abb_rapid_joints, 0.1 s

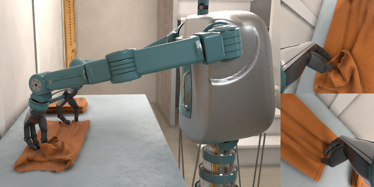R joints 65 30 -60 81 46 -81 45, 577 -194 805, -31 2 -95, 95 -5 -31, 20, tips 15 29 124, 21 64 125, 4 65 125. L joints 88 8 -97 38 91 -56 -9, 650 113 811, -21 22 -95, -75 59 30, 19, tips 15 -30 124, 21 -64 126, 4 -64 125. Torso joints 261. Base. Camera 411 1287 1247, -8 -97 -22, -100 8 1
T_ROB_R: MoveAbsJ [64.5,30.2,-59.6,80.6,45.8,-81.3,44.5], vmax, fine, tool0;
T_ROB_R: g_MoveTo 20.1;
T_ROB_R: Set_thumb [15.1,29.3,124.4];
T_ROB_R: Set_index [20.9,64.4,125.5];
T_ROB_R: Set_middle [4.0,64.5,125.2];
T_ROB_L: MoveAbsJ [88.3,8.5,-97.4,38.3,91.0,-56.0,-9.4], vmax, fine, tool0;
T_ROB_L: g_MoveTo 19.0;
T_ROB_L: Set_thumb [15.0,-29.9,124.4];
T_ROB_L: Set_index [21.0,-64.1,125.5];
T_ROB_L: Set_middle [4.2,-63.8,125.3];
Set_torso [261.3];
Set_base [0.0,0.0,0.0];

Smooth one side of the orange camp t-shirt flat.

T_ROB_R: MoveAbsJ [64.9,29.8,-59.6,79.8,45.9,-81.2,44.1], vmax, fine, tool0;
T_ROB_R: g_MoveTo 27.9;
T_ROB_R: Set_thumb [15.0,25.6,124.4];
T_ROB_R: Set_index [20.9,68.1,125.5];
T_ROB_R: Set_middle [4.0,68.1,125.2];
T_ROB_L: MoveAbsJ [88.2,7.4,-97.0,36.2,91.3,-56.3,-10.5], vmax, fine, tool0;
T_ROB_L: g_MoveTo 27.6;
T_ROB_L: Set_thumb [14.9,-26.3,124.4];
T_ROB_L: Set_index [21.0,-67.6,125.5];
T_ROB_L: Set_middle [4.2,-66.6,125.0];
